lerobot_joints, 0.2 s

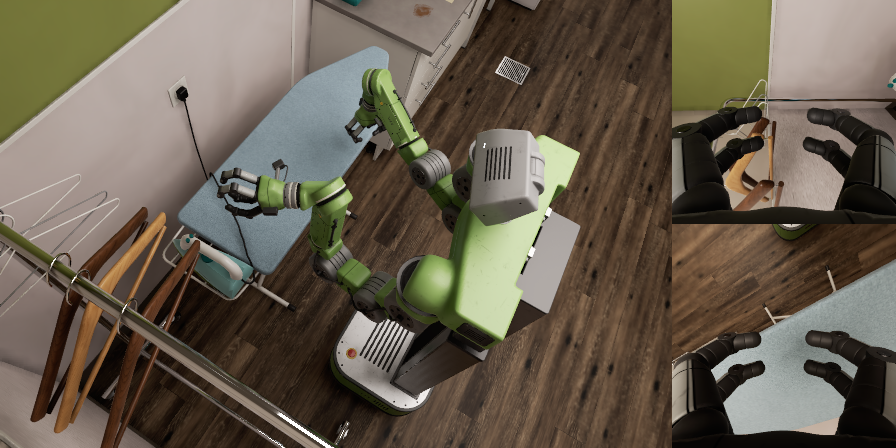R joints 23 -7 94 30 110 159 25, 487 -368 985, 0 0 -100, 46 89 0, 43, tips 18 -30 130, 18 29 130, -18 30 131, -18 -30 131. L joints -12 28 36 116 97 126 138, 580 244 1335, 88 43 -20, -15 -13 -98, 44, tips 18 30 130, 18 -30 131, -18 -30 131, -18 29 131. Torso joints 685. Camera 154 625 2257, 16 -44 -88, -85 -51 10
{"right_j1.pos": 22.8, "right_j2.pos": -7.1, "right_j3.pos": 93.8, "right_j4.pos": 30.5, "right_j5.pos": 110.1, "right_j6.pos": 159.3, "right_j7.pos": 25.0, "right_grip.pos": 34, "right_thumb_x.pos": 18.4, "right_thumb_y.pos": -29.8, "right_thumb_z.pos": 130.2, "right_index_x.pos": 18.4, "right_index_y.pos": 29.3, "right_index_z.pos": 130.1, "right_middle_x.pos": -18.4, "right_middle_y.pos": 29.6, "right_middle_z.pos": 130.9, "right_ring_x.pos": -18.4, "right_ring_y.pos": -29.6, "right_ring_z.pos": 130.8, "left_j1.pos": -12.4, "left_j2.pos": 28.2, "left_j3.pos": 35.5, "left_j4.pos": 116.2, "left_j5.pos": 96.9, "left_j6.pos": 126.2, "left_j7.pos": 138.4, "left_grip.pos": 35, "left_thumb_x.pos": 18.3, "left_thumb_y.pos": 30.1, "left_thumb_z.pos": 130.3, "left_index_x.pos": 18.4, "left_index_y.pos": -29.9, "left_index_z.pos": 130.5, "left_middle_x.pos": -18.4, "left_middle_y.pos": -30.0, "left_middle_z.pos": 130.5, "left_ring_x.pos": -18.4, "left_ring_y.pos": 29.5, "left_ring_z.pos": 130.5, "t1.pos": 684.8}

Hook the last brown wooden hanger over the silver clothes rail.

{"done": true}
